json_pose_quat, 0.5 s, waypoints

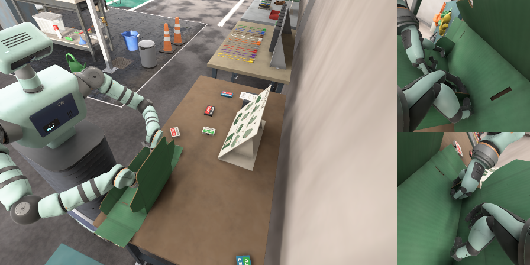R 566 15 837, 26 -8 -96, 32 95 1, 26, tips 13 13 91, 13 65 91, 5 37 62. L 531 120 800, 18 15 -97, -40 91 6, 0, tips 14 -25 90, 18 -39 89, 5 -38 53. Base. Camera 942 -302 1695, -31 62 -72, 88 48 4
{"right": {"position": [0.566, 0.015, 0.837], "rotation": [0.135, 0.159, 0.978, -0.019], "gripper": 0.026, "thumb": [0.013, 0.013, 0.091], "index": [0.013, 0.065, 0.091], "middle": [0.005, 0.037, 0.062]}, "left": {"position": [0.531, 0.120, 0.800], "rotation": [0.106, -0.200, 0.973, 0.054], "gripper": 0.000, "thumb": [0.014, -0.025, 0.090], "index": [0.018, -0.039, 0.089], "middle": [0.005, -0.038, 0.053]}, "base": [0.000, 0.000, 0.000]}

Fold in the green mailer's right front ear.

{"right": {"position": [0.526, -0.041, 0.869], "rotation": [0.118, 0.137, 0.983, 0.008], "index": [0.013, 0.066, 0.092]}, "left": {"position": [0.531, 0.121, 0.787], "rotation": [0.105, -0.199, 0.973, 0.058], "thumb": [0.017, -0.043, 0.081], "index": [0.020, -0.024, 0.077], "middle": [0.005, -0.037, 0.053]}}
